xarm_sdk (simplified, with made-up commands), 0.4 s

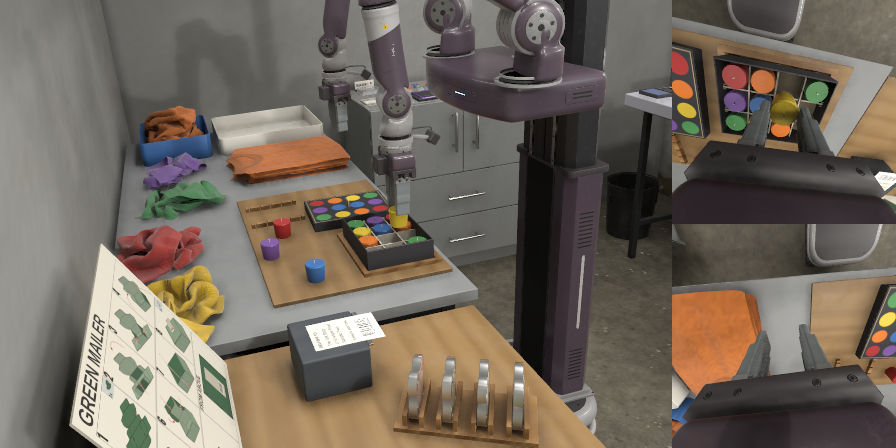R 312 -376 158, 0 1 -100, -11 99 1, 42. L 331 148 113, 0 0 -100, 0 100 0, 39. Base. Camera 746 1337 634, -21 -89 -40, -96 26 -8
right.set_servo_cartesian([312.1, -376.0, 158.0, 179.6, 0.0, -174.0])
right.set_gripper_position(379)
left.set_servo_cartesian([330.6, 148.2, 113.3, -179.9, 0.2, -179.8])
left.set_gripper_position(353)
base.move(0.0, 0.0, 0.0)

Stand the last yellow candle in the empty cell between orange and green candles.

right.set_servo_cartesian([312.3, -375.9, 158.0, 179.6, 0.0, -174.0])
left.set_servo_cartesian([310.5, 154.9, 108.1, -180.0, -0.1, -179.8])
left.set_gripper_position(264)
